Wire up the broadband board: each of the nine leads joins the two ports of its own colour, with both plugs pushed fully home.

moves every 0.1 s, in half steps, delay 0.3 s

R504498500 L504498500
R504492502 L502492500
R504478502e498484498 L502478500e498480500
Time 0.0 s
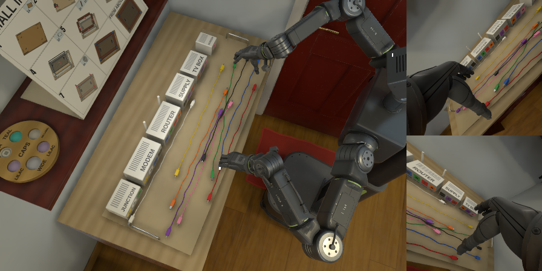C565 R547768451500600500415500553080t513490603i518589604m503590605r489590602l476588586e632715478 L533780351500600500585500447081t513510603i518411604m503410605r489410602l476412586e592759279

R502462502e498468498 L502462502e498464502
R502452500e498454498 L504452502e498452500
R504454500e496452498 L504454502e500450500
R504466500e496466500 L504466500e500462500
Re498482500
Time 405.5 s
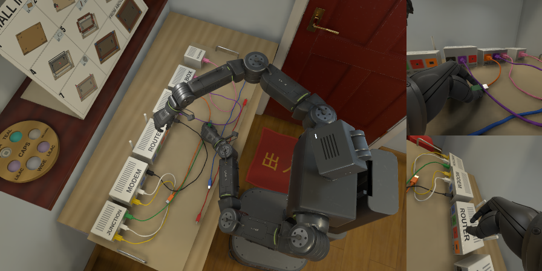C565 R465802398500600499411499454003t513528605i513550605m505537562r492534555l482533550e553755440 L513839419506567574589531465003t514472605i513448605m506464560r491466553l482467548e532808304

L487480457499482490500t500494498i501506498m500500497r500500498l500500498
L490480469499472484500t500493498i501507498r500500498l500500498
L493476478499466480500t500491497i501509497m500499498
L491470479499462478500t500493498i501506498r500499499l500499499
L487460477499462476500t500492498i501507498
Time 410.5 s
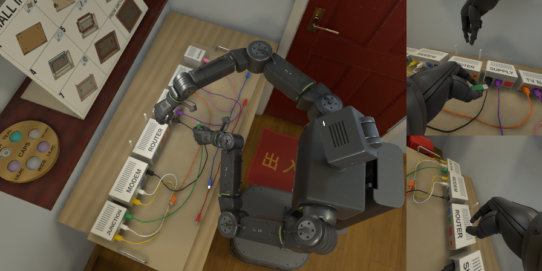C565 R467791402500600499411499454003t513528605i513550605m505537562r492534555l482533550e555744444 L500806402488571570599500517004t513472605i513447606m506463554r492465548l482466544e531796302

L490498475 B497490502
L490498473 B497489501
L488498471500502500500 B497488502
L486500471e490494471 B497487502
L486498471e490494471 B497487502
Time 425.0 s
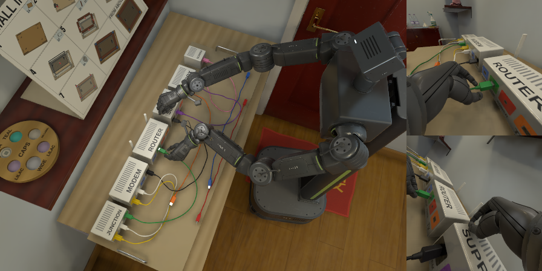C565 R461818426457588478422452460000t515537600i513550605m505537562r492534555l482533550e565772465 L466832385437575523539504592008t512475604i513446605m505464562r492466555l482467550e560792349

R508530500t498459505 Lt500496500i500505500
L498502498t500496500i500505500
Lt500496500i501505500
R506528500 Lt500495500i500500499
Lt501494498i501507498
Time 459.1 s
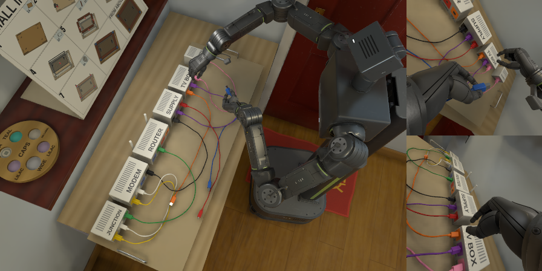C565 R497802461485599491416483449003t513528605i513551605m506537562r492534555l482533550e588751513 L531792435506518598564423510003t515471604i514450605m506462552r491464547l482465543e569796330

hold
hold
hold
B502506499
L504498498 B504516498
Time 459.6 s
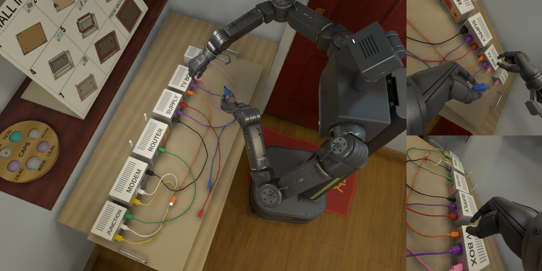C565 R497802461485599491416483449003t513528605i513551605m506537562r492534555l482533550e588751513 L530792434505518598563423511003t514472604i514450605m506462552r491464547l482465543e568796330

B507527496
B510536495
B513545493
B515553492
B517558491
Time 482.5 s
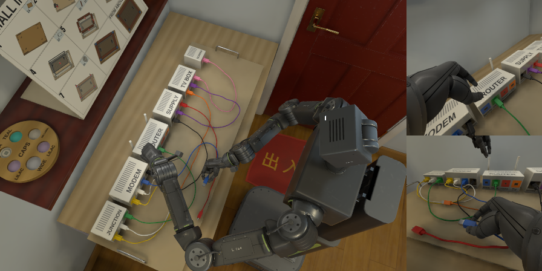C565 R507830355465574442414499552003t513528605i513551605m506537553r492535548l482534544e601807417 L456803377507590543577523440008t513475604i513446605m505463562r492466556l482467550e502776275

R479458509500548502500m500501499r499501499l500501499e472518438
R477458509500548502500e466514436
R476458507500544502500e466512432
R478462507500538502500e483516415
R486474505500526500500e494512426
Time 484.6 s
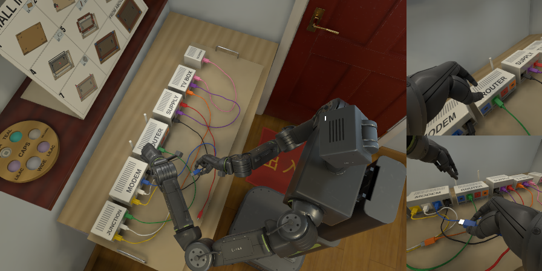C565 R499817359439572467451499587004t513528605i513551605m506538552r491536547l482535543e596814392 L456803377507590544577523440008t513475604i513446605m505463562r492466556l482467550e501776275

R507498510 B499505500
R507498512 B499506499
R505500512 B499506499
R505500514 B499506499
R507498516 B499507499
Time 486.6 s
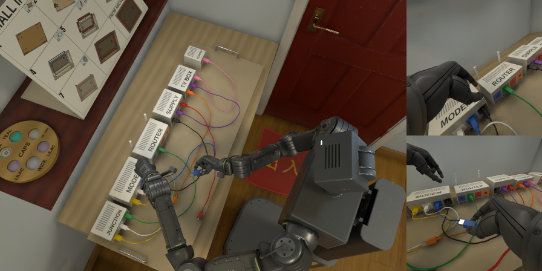C565 R498818358440572467452499588004t513528605i513551605m506538552r491536547l482535543e599813385 L451803361508590543576523439008t513475604i513446605m505463562r492466556l482467550e494776258

R510500535 B497515498
R512498535 B497516498
R514498535 B497516497
R514498535 B497517497
R512500535502498500500e518488533 B497517498
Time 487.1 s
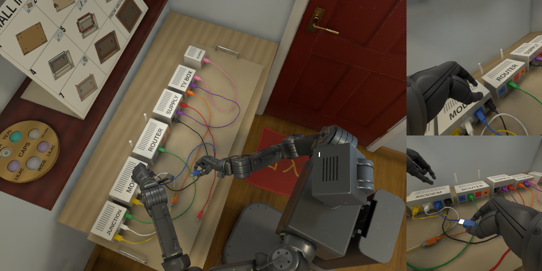C565 R498818357440572467451500587004t513528605i513551605m506538552r491536547l482535543e601812382 L449803355508590543575523438008t513475604i513446605m505463562r492466556l482467550e491776251

R512498535e518486535 B497517498
R512498537 B497517497
R514498537 B497517497
R514500537500498500500 B497517497
R514500537 B497517498
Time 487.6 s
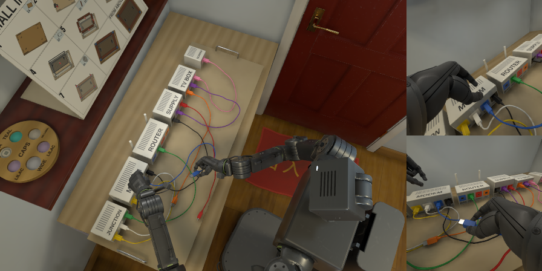C565 R498817357440573467452499588004t513528605i513551605m506538552r491536547l482535543e603810379 L446803347509590543574523437008t513475604i513446605m505463562r492466556l482467550e487776243

R512498537 B497517498
R512498537 B497517497
R512498537500498502500 B497517497
R514500535 B497516497
R514498535 B497516498
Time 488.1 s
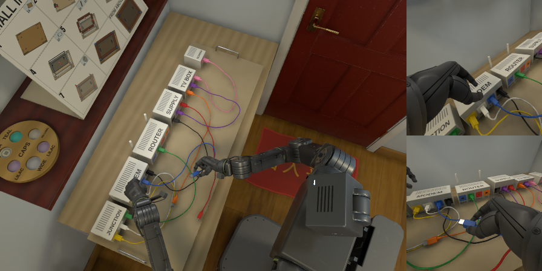C565 R498817357440573467452499588004t513528605i513551605m506538552r491536547l482535543e605807375 L444803340509590543574523437008t513475604i513446605m505463562r492466556l482467550e484776235

R514498535 B497517498
R512498535500498500500e516478529 B497517497
R512498533 B497516497
R512498535 B497515498
R514498535 B497515498
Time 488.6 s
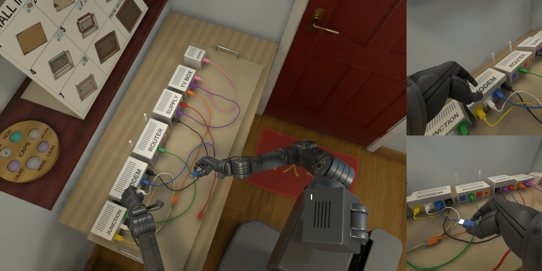C565 R498817357439572467452499588004t513528605i513551605m506538552r491536547l482535543e607804371 L441803333510590543573523436008t513475604i513446605m505463562r492466556l482467550e480776227

R512500533 B498515497
R512500531 B498515497
R510500529500498500500 B497514498
R510498529 B497514498
R512496529 B498513498
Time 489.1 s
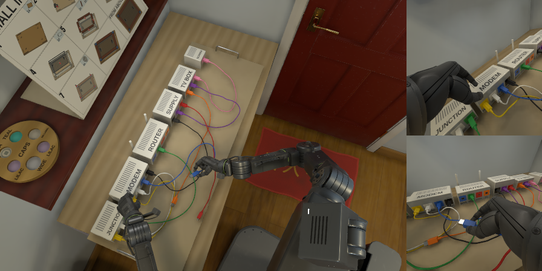C565 R498817357439572467452499588004t513528605i513551605m506538552r491536547l482535543e609800367 L439803326510590543572523435008t513475604i513446605m505463562r492466556l482467550e476776221

R512498527 B498513498
R510500527 B498512498
R510500525 B498512498
R510498525500498500500 B498511499
R509498523 B498511499
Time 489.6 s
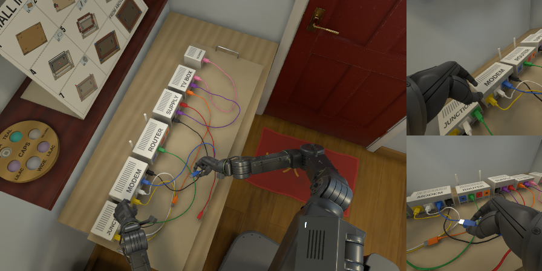C565 R497817357439572467452499588004t513528605i513551605m506538552r491536547l482535543e610797363 L436803320510590543572523434008t513475604i513446605m505463562r492466556l482467550e473776215

R509498521 B498510498
R509498519 B498510498
R509498517 B498509499
R507498518 B499508499
R507498516 B499507499
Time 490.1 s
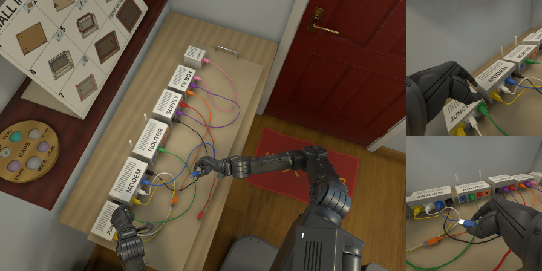C565 R497817357439572467451499587004t513528605i513551605m506538552r491536547l482535543e611794360 L435803316511590543572523434008t513475604i513446605m505463562r492466556l482467550e471776210

R505500516 B499507499
R507500514 B499506499
R507500510 B499505499
R505498510 B499505499
R504498508500498500500 B499504499
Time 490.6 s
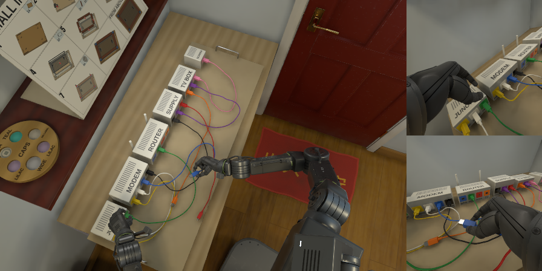C565 R497817357439572467452499588004t513528605i513551605m506538552r491536547l482535543e611792358 L433803312511590543571523434008t513475604i513446605m505463562r492466556l482467550e469776206

R502498506 B499503499
R504498504
B500502500
hold
R502500500
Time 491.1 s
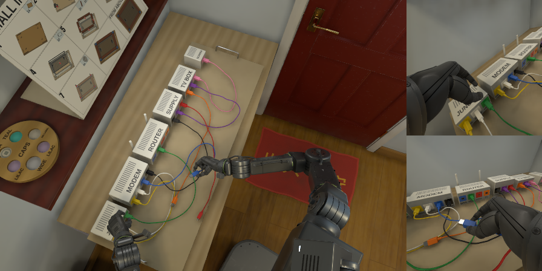C565 R498817357439572467451499587004t513528605i513551605m506538552r491536547l482535543e612790357 L433803311511590543571523433008t513475604i513446605m505463562r492466556l482467550e468776205

Re496496504
hold
R502498500
hold
hold
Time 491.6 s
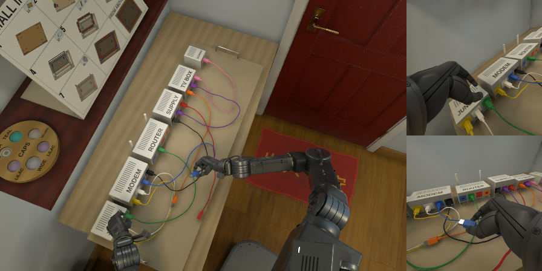C565 R498818357439572467451499587004t513528605i513551605m506538552r491536547l482535543e612790357 L432803310511590543571523433008t513475604i513446605m505463562r492466556l482467550e468776205

R482498507500512500500t501516495i502485495 L499498516500504504500t500498500i500502500
R461500518500524502500t502524490i504478490m500499501 L498498538501508510500t500496499i500503499
R442502527498536502500t503527488i505475488 L496500562501512514500t501488497i502511497m500500498r500500498l500499499
R434504530498542502500i505474487 L493502579501516520500t500499500i500501500m499500500r499500500l500499500
R432506530498546502500 L493506591501520524500t500492498i501508498m500500499r500500499l500500499
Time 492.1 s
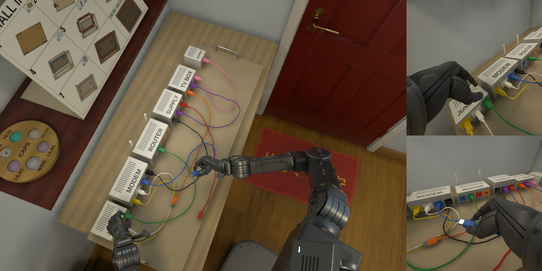C565 R496817358438572469454499589004t513528605i513552605m506538552r491536547l482535543e609792355 L432803312510590543570524433007t513475604i513447605m505463562r492466556l482467550e468776207

R434510528500548502500m500501499 L494512597502522530500t499504502i499496502m500500501r500500501l500500501
R436512528500548502500e399536450 L494516595502524532500t500495499i501504499m501500500r501500500l500501500
R439514526500550502500e401526450 L495522588502524532500t499505501i499495501m500500501r500500501l500500501
R443518521500550504500 L497530578502526532500t500504501i499497501
R447520519500550504500 L498534566502526532500
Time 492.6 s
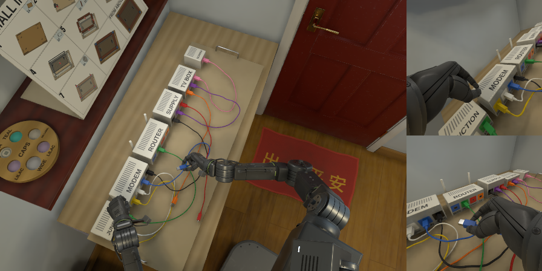C565 R482819365431571488483500598003t513529604i513551605m506538553r491536547l482535543e590803346 L430805329502591542556534424000t513468604i514453605m505463562r492466555l482467550e469775224

R451524517500548504500 L497538550502522532500
R455526515500548502500 L496538536502518528500
R461528512500542502500 L498542526501512520500
R467528510500536502500 L499546518501508512500
R470530508 L503542512
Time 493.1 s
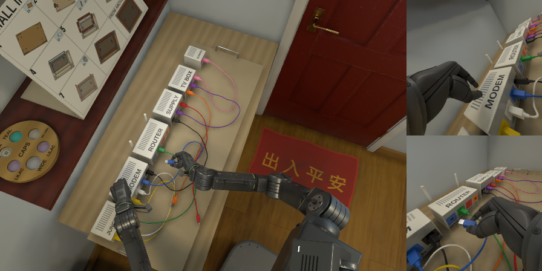C565 R470823371429569512517501599003t513529604i514551605m506538552r491536547l482535543e571806335 L429811344490589544533544417003t513472605i513450606m505463563r492466556l482467550e473773240

R474530508500512500500 L504534506
R484522505 L506526500
R490514505
Lt500511503
Lt499515504
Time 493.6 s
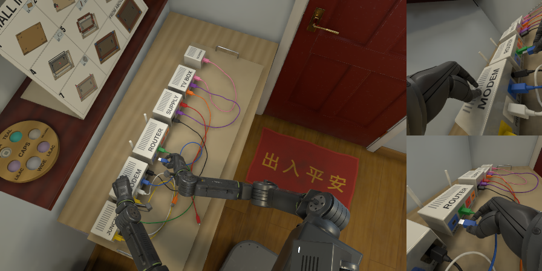C565 R464829374432569525536501593003t513529604i514551605m506538552r491536547l482535543e559803330 L428818348486588545526547416000t513465602i513450606m505463563r492466556l482467550e478775248

Lt499518505
Lt499520506
Lt499522506
Lt499525506
R498502502 Lt499527505
Lt499528505
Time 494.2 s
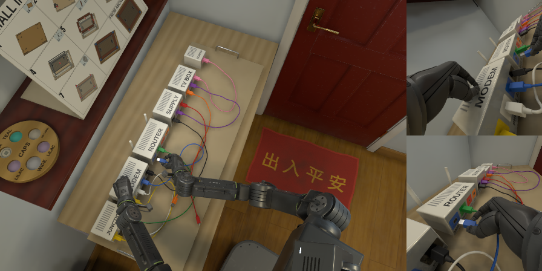C565 R463831374432569525536501593003t513529604i514551605m506538552r491536547l482535543e559803329 L428819348486588545526548416000t513462601i513450606m505463563r492466556l482467550e479776248

Lt499530505
Lt499531505
Lt499533504
Lt500534504
Lt500536503
R496498500500502500500 Lt500537503
R492498502498506496500 L504518494t500539503
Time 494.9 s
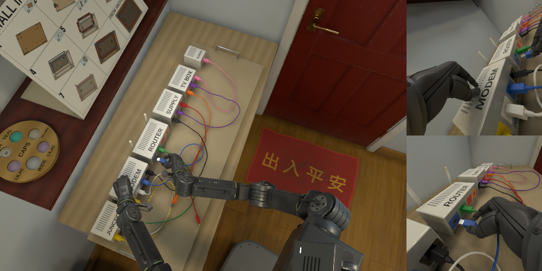C565 R463831374432569525536501593003t513529604i514551605m506538552r491536547l482535543e559803330 L428819348486588546526548416000t513464602i513450606m505463563r492466556l482467550e479775249

R488498503496510494500 L504520494t500539503
R486500503496512492500 L504522492t501540502
R486498503498510492500
R488500503498506494500 Lt501539502
R490498503t505526488 Lt502538502
R492500502
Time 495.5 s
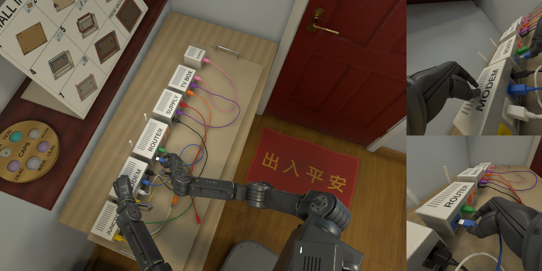C565 R461831375436571527541502591003t513529604i514551605m506538552r491536547l482535543e553800328 L428818349486588546525548416000t512465603i513450606m505463563r492466556l482467550e479775249

R492500502
R492500502 Lt502538503
R494500502
hold
hold
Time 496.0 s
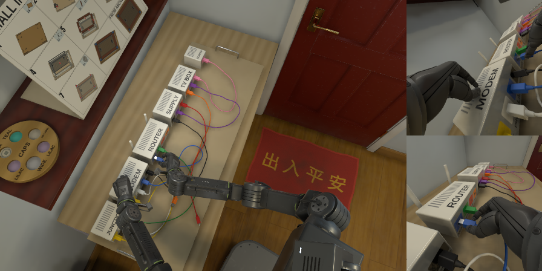C565 R459831376438573528543502590003t514529604i513551605m506538552r491536547l482535543e551799328 L428819348486588546526548416000t513465602i513450606m505463563r492466556l482467550e479775249

Lt502539503
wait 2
R496500498506504498500 L504522494t503540503
R494498498510506495500
R492498498510508495500
R490500501 L506524494
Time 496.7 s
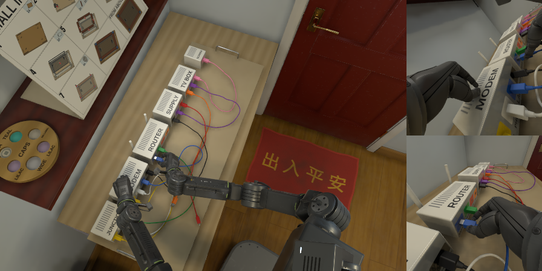C565 R459831376438573528543502590003t513529604i513551605m506538552r491536547l482535543e550798328 L428819349486588546526548416000t513465602i513450606m505463563r492466556l482467550e479775249

R488502501504506498500
R486502501502506500500
R484502501500506500500 L506526494
R482504501500506500500
R484502501 Lt504541503
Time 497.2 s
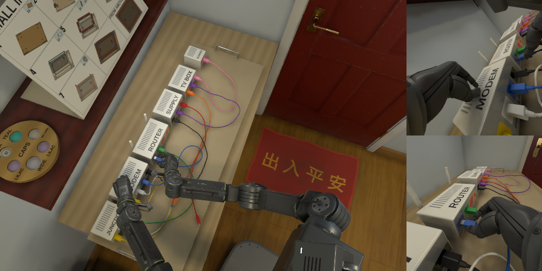C565 R458831376441573534547496588003t513529604i513551605m506538552r491536547l482535543e546796326 L428819348486588546526548416000t513465602i513450606m505463563r492466556l482467550e479775249

R482502501
hold
hold
Rt506523490i505473488 Lt506541503
hold
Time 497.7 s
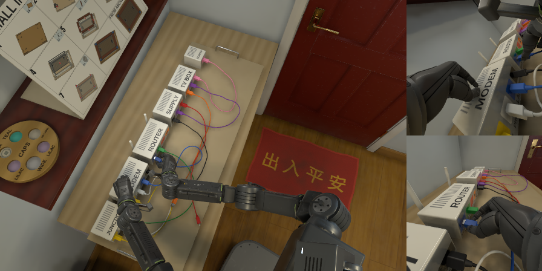C565 R457831376442573537550496587002t512531604i513553605m506538552r491536547l482535543e543793325 L428819348486588546526548416000t513464601i513450606m505463563r492466556l482467550e479775250

hold
R496500504t504512496i503485495
R504498508500500500500t500499500i500499500 Lt505542503
Rt500499500i500501500
R504500506500500500500t501499500i500501500
R512504499500496500500t501499500i500502500
R522506495500492500500t501501500i500499500 Lt502542504
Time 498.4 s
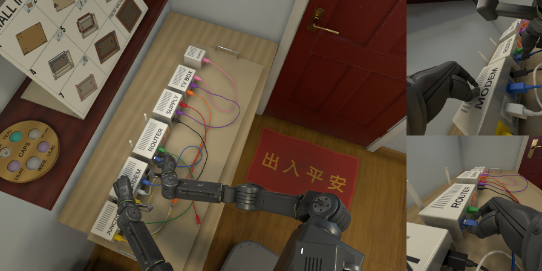C565 R457831376442573537550496587004t510529604i513554606m506538552r491536547l482535543e544794326 L428819348486588546526548416000t514464601i513450606m505463563r492466556l482467550e479775249

R527508490500490500500t500499500i500500499e545532513
R527508488500488500500i500499499e545530515 Lt501541503
R520506493i500499500 Lt501541503
R512506495 L506524496t501541503
Rt501498500m500499504r500500503l500499501
